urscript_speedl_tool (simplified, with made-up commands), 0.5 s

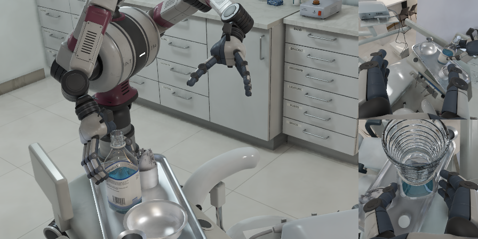R -198 701 1143, 42 77 -48, -70 -6 -71, 89, tips 0 -54 145, 23 53 147, 0 53 147, -23 52 147. L 73 542 1273, -28 45 -85, -95 0 32, 126, tips 0 76 145, 23 -74 147, 0 -74 147, -23 -74 147. Camera 814, -3 45 89, 100 6 0

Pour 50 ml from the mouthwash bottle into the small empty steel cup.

right: speedl(in_tool([-0.010, 0.001, 0.014, 0.03, 0.61, 0.08]), a=5)
right: rq_move(73)
right: set_thumb([0.000, 0.000, 0.000])
right: set_index([0.000, 0.000, 0.000])
right: set_middle([0.000, 0.000, 0.000])
right: set_ring([0.000, 0.000, 0.000])
left: speedl(in_tool([0.000, 0.000, 0.000, 0.00, 0.00, 0.00]), a=5)
left: rq_move(0)
left: set_thumb([0.000, 0.000, 0.000])
left: set_index([0.000, 0.000, 0.000])
left: set_middle([0.000, 0.000, 0.000])
left: set_ring([0.000, 0.000, 0.000])
